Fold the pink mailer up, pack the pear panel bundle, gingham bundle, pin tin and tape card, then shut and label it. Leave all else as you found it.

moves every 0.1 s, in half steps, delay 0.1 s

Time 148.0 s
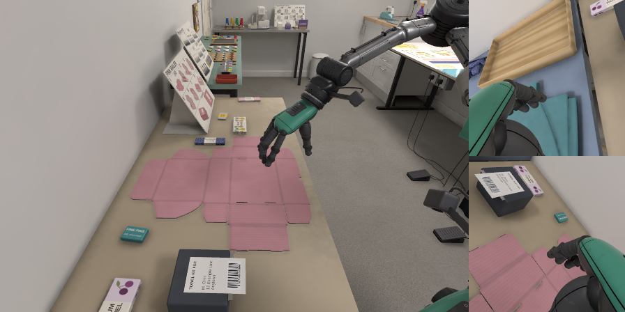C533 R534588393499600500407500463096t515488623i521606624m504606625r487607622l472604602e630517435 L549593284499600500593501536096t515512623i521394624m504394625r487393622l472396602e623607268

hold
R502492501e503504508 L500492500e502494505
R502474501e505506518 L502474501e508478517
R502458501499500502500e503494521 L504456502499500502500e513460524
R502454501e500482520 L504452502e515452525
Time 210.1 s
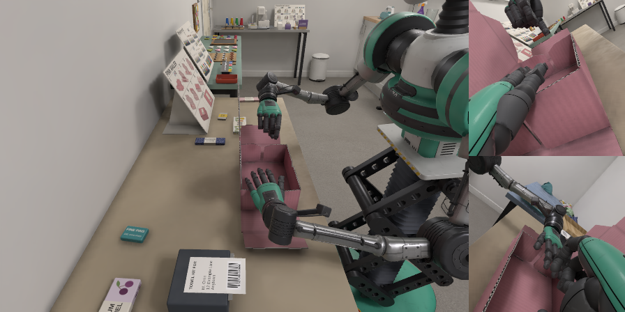C533 R532605445499590457499457410030t514515607i516577608m506543574r490541566l479539560e603600514 L527633397506587549518547414029t555396574i527357597m504347602r482355598l460377585e606606338

hold
hold
Ll499502502
hold
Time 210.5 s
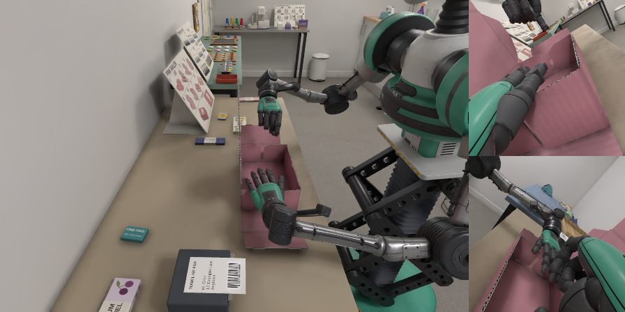C533 R533603445500590456500456410029t515516607i516577608m506543574r490541566l479539560e602600514 L527633397506587549518547414029t555396574i527357597m504347602r482355598l460377585e606606338

R498500499
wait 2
Rt501501499
Rt501499503i499503505m500500504r500499501
Rt503492512i500512514m499503520r500498512l501499504 Lt501501500
Rt500482516i502522516m498524542r499509538l501501526
Rt499476512i503523509m498555544r497544553l497524546 Lt501501500
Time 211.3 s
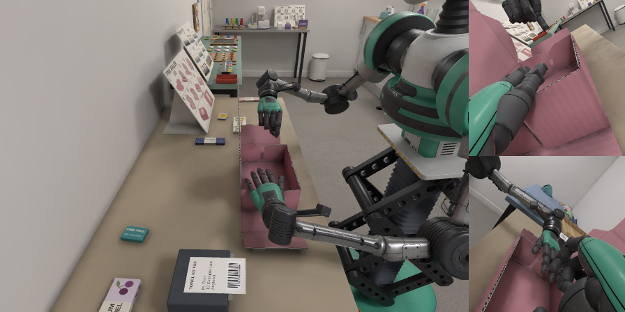C533 R533603445500590456500456410033t517514611i516582615m506543581r490539569l479539560e602600514 L527633397506587549518547414029t555396574i527357597m504347602r482355598l460377585e606606338

Rt499481505i505514503m499553529r498561542l491558540 Lt500501500
Rm500538509r499552517l492559518
Rt499496499i502502500m500518500r500530500l497539497 Lt502501501
Rt499498500r500513498l500515494
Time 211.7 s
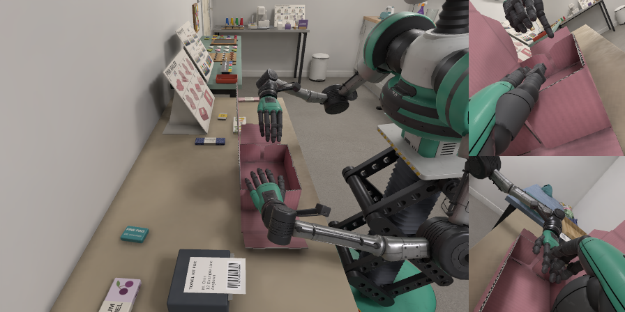C533 R533603445500590456500456410096t516490624i520605624m504598626r488594624l472587609e602600514 L527633397507587549518547414029t553396574i527357597m504347602r482355598l460377585e606606338

Rl500508496
Rm500501500
R497498505t500507501i500497501m500496500r500498500l500501500 Ll500501502
R490480540496504500500t500512501i500492501m500491500r500492500l501495503
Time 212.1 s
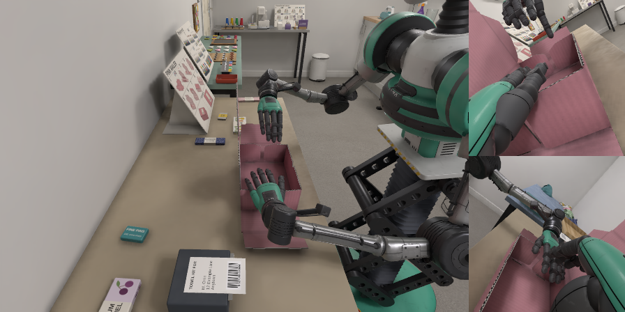C533 R533603445500590456500456410096t515488623i521606624m504607625r487606622l472603603e602600514 L527633397507587549518547414029t556396574i527357597m504347602r482355598l460377585e606606338

R484458576488506501500t499515501i500488501m500488500r500489500l501492504
R480450594485508499500t499513500i500487500m500487500r500489500l500491504 Ll499502502
R479452596485508499500t500506500i500488500m500488500r500489500l500491504 Lt500500501l499503503
R479462596487508500500t500506500i500495500m500495500r500489500l500493503
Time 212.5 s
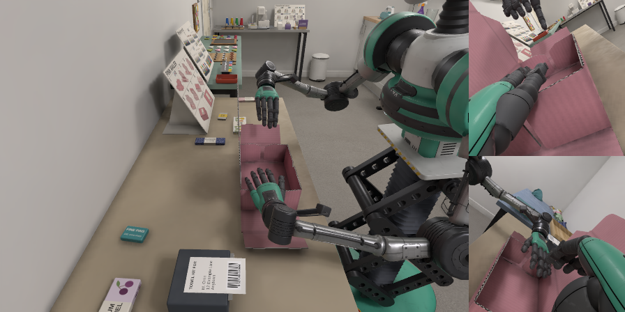C533 R530596458497586450496450414075t515503624i521593625m504594625r488595622l472596606e604597519 L527633397506587549518547414029t556396574i527357597m504347602r482355598l460376585e606606338

R479476596487508500500i500495500m500495500r500496500l500493502
R479496596487508500500t500506500i500499500m500500501r500496500
R478516598487508500500t501513499i500494500m500498500l500498500 L502516501t501501501
R479536601487508500500t500501500i500499500
